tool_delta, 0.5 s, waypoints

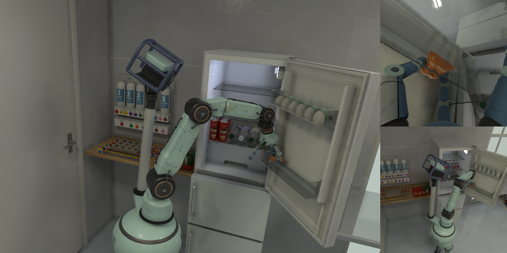R 472 573 1341, 35 93 8, -35 5 93, 95, tips 0 -46 147, 97 56 127, -8 5 147. Base. Camera 925, 2 31 95, 100 -7 0

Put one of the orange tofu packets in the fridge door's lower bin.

R510502525499506500497t500502500i500500499m503498499 B500500500
